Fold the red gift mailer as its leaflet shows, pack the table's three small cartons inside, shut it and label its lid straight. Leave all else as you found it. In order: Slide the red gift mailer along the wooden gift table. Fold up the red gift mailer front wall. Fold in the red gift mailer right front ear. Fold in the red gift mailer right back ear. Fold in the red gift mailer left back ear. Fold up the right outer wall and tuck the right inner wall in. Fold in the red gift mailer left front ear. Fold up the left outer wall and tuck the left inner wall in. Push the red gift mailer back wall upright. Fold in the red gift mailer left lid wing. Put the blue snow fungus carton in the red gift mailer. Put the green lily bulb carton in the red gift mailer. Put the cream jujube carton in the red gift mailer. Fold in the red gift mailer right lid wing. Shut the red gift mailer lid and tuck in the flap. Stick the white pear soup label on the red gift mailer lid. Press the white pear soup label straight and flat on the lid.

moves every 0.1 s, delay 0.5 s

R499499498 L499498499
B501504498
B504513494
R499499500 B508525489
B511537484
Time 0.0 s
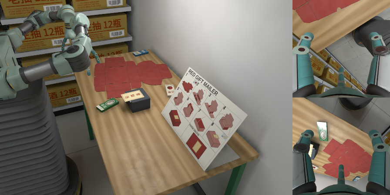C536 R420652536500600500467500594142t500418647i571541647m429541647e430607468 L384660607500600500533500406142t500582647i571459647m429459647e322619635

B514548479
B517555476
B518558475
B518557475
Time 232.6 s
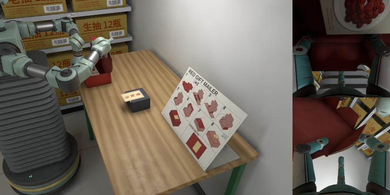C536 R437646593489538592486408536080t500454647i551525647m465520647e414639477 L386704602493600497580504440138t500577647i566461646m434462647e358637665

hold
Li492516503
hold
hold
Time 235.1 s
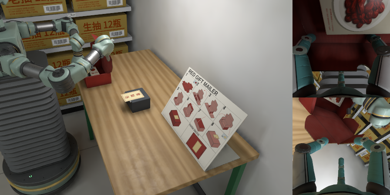C536 R440645572484550585467416543076t500454647i539523646m460523646e410633468 L386704602493600497580504440138t500577646i567461646m434462647e358637665

R502527493496489477500t500497500i502501500m498501500
R504526497495489477500t500498500i502501500
R505523500495489477500t500497500i503502500m498501500
R506520504495489477500m498501500 Lt500492502
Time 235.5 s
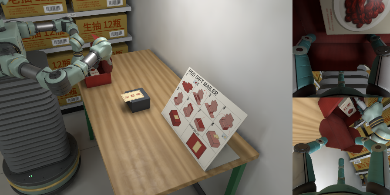C536 R440652566487557581442429541080t500452647i542524646m459524646e408634464 L386704602493600497580504440138t500577647i566461646m434462647e358637665

R506517509496489478500t500498500m498501500 Lt500493502
R505513515496490480500 Lt500494502
R503509521496492482500 Lt500495502
R497508527497495488500 Lt500496502i491514504
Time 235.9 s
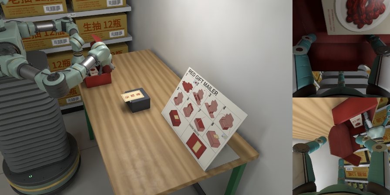C536 R440661563493564577422448535085t500449647i543525646m457525646e406635461 L386704602493600497581504441135t500574647i566462647m434462647e358637666

R491507531
R489505528500503501500 Lt500498501i492511503
R490501523500508507500 Li493509503
R493497515501512513500e505496509 Lt500499500i493508502
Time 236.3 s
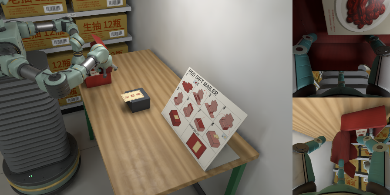C536 R443667565500568573408471527089t500447647i545526646m455526646e407636463 L387704602493600497581504441133t500573647i566466647m434462647e358637666

R494494509501515516500e503495505 Lt500501500i494506502
R494493505501518516500 Li494505502
R492493503501520515500 Lt500502500i494503502
R489494503501521514500 Li495502502
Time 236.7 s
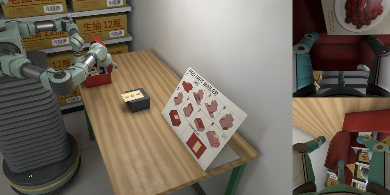C536 R442669572504570572405481523089t500447647i545526646m455526646e410637468 L387704602493600497580504441131t500572648i565470648m434462647e358637665

R488494503502522513500m499500500 Lt500503499i495501502
R488495504502522513500t500501500 Lt500504499i495500502
R488495505502521512500i499499500m500499500 Lt500505499i496498502
R488497503501513505500t500506500i493496500m506495500 Lt500506498i496497501
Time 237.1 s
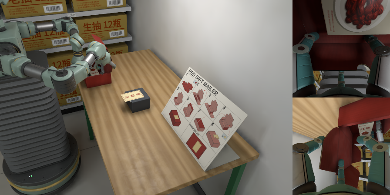C536 R439669577504569572412469535089t500447647i545526646m455526646e411636470 L387704602493600497580504440131t500572648i565470648m434462647e358637665

R488500502500503497500t500512499i485491498m514490498 Li496496501
R488502499499494488500t500521497i476486495m523485495 Lt500505499i496495501
R488503499498488484500t500524496i475485493m525485493 Li496495501
R488502499498485481500t500501501i508505502m491505502 Li496494501
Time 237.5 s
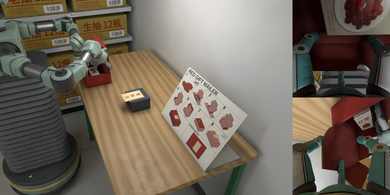C536 R436667578511569571430455555090t500446647i545526646m456527646e411635469 L387704602493600498580504440131t500572648i565470648m434462647e359636665

R487503498497484480500t500496501i515508504m485509504 Li496493501
R488503498497483480500t500493501i517510504 Li496492501
R488504497497484480500t500501501i505503501m495503501 Li497491500
R488504498497484480500t500503500 Li497491500
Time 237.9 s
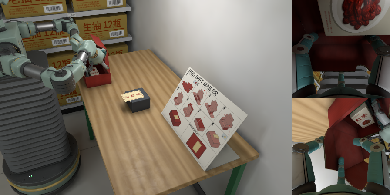C536 R433667578516569570437453561073t500449647i536521646m464521646e410635469 L387704602493600498580505440134t500576646i565468647m434462647e359636665

R488504498497484480500t500501500 Lt500501500i497490500
R485504501497486482500t500507498i491495498m509495498 Li497489500
R481503507497489485500t500517496i481489494m519489494 Lt500501499i498489499
R477501520498495490500t500527494i471484489m529483489e510500517 Lt500501499i498489499
